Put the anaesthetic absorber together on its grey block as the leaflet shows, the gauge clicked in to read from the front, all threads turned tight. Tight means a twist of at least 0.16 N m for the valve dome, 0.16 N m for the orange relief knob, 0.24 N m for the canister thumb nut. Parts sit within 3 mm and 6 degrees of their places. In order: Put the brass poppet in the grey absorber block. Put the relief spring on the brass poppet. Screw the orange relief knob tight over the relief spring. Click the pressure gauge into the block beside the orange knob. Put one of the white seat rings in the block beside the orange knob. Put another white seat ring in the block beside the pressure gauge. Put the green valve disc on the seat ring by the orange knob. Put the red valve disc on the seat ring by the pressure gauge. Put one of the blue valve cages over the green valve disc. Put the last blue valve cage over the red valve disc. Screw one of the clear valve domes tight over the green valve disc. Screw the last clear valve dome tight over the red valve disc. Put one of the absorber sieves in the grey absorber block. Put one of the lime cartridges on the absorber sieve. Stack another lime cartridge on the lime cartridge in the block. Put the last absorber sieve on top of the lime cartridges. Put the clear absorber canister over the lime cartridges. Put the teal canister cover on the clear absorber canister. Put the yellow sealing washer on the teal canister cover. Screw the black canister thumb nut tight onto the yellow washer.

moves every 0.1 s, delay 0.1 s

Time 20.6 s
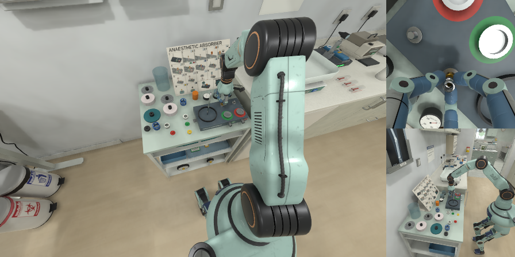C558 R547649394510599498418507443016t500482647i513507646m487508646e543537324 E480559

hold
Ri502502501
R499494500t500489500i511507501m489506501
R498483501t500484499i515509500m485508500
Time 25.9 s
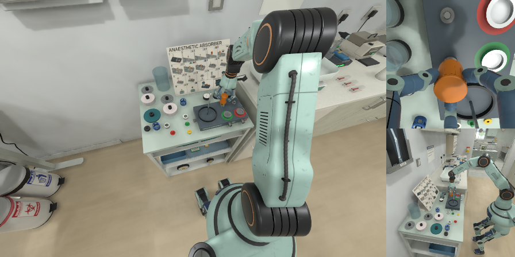C558 R547643394500600500469500405034t500475645i522513645m478513645e545533321 E480559

R500504500500500500500
R500500500
hold
R500501500
R500504500
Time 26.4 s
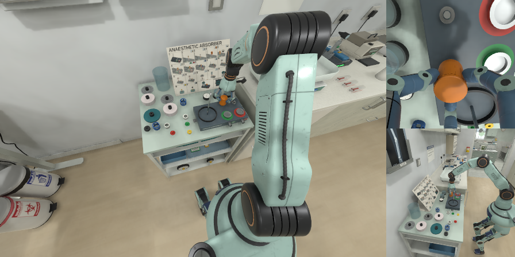C558 R547644395500600500470500405034t500475645i522513645m478513645e546534322 E480559

R500507500
R500509500
R500510500
R500506500
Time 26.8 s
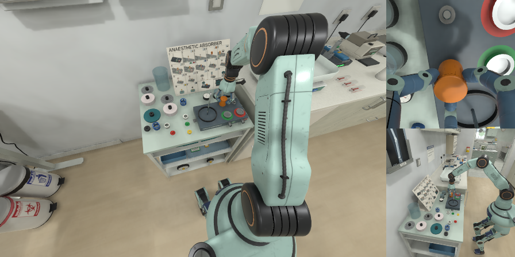C558 R547647395500600500469500405034t500475645i522513645m478512645e546535323 E480559

hold
hold
R500502500500523500500
R500502500500546500500
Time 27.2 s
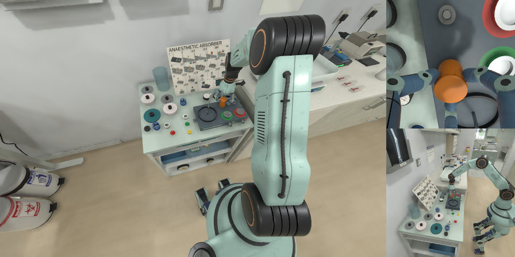C558 R547648395500600500465500406034t500475645i522513645m479513645e545535324 E480559

R500501500500553500500
R500501500500555500500
R500502500499555499500
R500502500499555500500
